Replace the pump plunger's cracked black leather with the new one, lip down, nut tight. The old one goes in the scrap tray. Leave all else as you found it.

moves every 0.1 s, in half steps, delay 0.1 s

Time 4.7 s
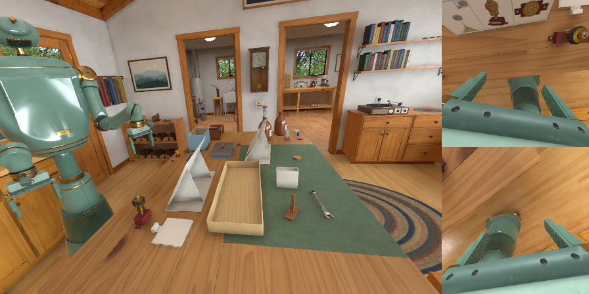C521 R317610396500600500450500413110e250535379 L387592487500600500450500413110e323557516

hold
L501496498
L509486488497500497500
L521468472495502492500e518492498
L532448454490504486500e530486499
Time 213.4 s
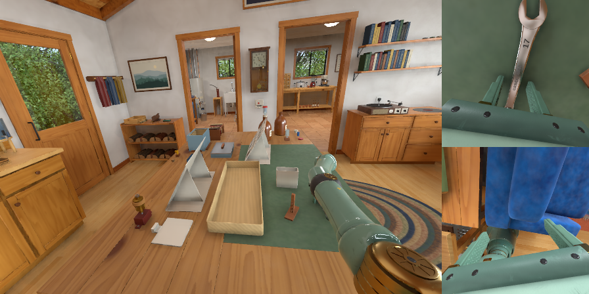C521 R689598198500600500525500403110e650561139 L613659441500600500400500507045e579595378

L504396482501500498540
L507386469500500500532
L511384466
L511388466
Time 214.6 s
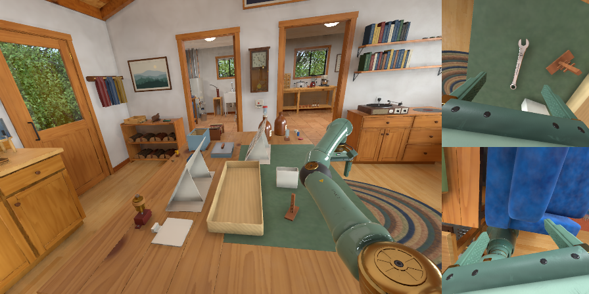C521 R689598198500600500525500403110e650561139 L616619430500600500400500507110e571586378

hold
hold
hold
hold
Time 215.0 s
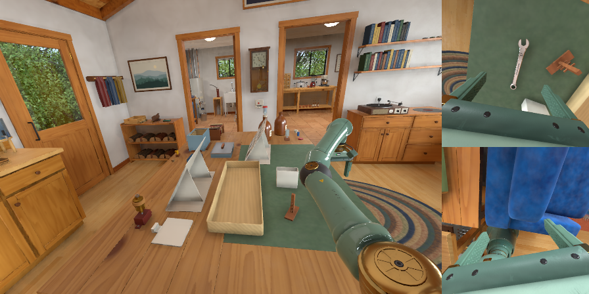C521 R689598198500600500525500403110e650561139 L616619430500600500400500507110e571586378

hold
hold
hold
hold
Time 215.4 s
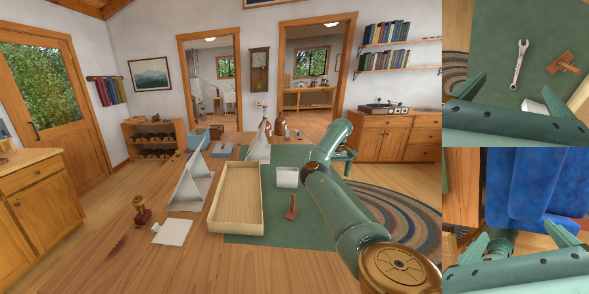C521 R689598198500600500525500403110e650561139 L616619430500600500400500507110e571586378

done
